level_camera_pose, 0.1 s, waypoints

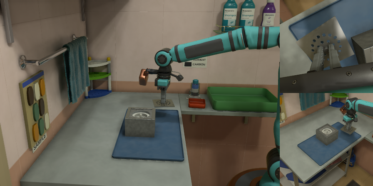R 121 501 1307, 0 100 0, -27 0 -96, 13. Camera 607, 0 33 94, 100 0 0
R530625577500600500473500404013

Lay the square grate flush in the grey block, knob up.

R522619567500600500469500405000
